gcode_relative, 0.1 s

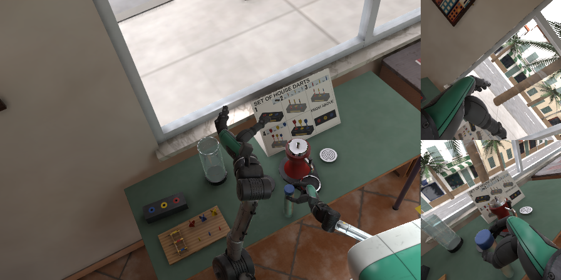R 549 -64 978, 65 57 -50, 66 -75 0, 33, tips 15 22 124, 23 70 125, 6 70 125, -10 40 62, -21 40 56. L 515 103 1592, 64 -76 -6, -76 -64 6, 96, tips 15 12 123, 21 -106 124, 4 -106 125, -13 -107 122, -28 -104 102. Base. Camera -71 334 2325, 60 -13 -79, -39 -91 -15

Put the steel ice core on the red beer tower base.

T1 G91 G1 X-0.1 Y-0.1 Z10.5 A0.0 B0.0 C0.0 S17.6
T1 M100 (ring) 0.0 0.0 -1.7
T1 M100 (little) -0.4 -0.7 -1.4
